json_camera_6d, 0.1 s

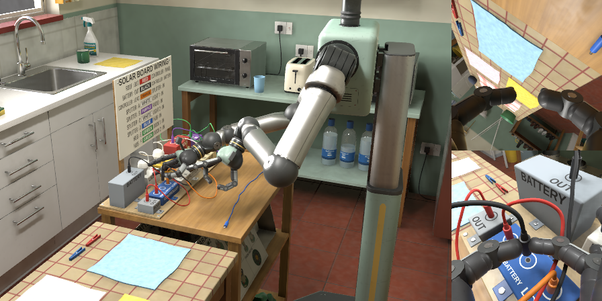R -235 91 2042, -78 53 -33, -54 -30 78, 5, tips 0 -14 129, 23 77 145, 0 10 132, -23 77 145. L -42 120 1853, -52 85 -11, 85 52 4, 20, tips 0 20 129, 23 -102 129, 0 -18 130, -23 -101 130. Base. Camera 947, 1 -93 -37
{"right": {"position": [-0.235, 0.091, 2.042], "rotation": [-0.317, -0.790, -0.525, -0.541, -0.304, 0.784], "gripper": 0.005, "thumb": [0.000, -0.014, 0.129], "index": [0.023, 0.077, 0.145], "middle": [0.000, 0.010, 0.132], "ring": [-0.023, 0.077, 0.145]}, "left": {"position": [-0.042, 0.120, 1.853], "rotation": [-0.093, 0.072, 0.993, 0.851, 0.524, 0.042], "gripper": 0.020, "thumb": [0.000, 0.020, 0.129], "index": [0.023, -0.102, 0.129], "middle": [0.000, -0.018, 0.130], "ring": [-0.023, -0.101, 0.130]}, "base": [0.000, 0.000, 0.000]}

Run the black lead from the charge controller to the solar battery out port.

{"right": {"position": [-0.235, 0.100, 2.046], "rotation": [-0.324, -0.773, -0.546, -0.584, -0.290, 0.758], "gripper": 0.000, "thumb": [0.000, -0.006, 0.125], "index": [0.023, 0.077, 0.145], "middle": [0.000, -0.003, 0.124], "ring": [-0.023, 0.078, 0.145]}, "left": {"position": [-0.042, 0.120, 1.853], "rotation": [-0.093, 0.072, 0.993, 0.851, 0.523, 0.042], "gripper": 0.020, "thumb": [0.000, 0.020, 0.128], "index": [0.023, -0.103, 0.130], "middle": [0.000, -0.018, 0.131], "ring": [-0.023, -0.103, 0.129]}, "base": [0.000, 0.000, 0.000]}
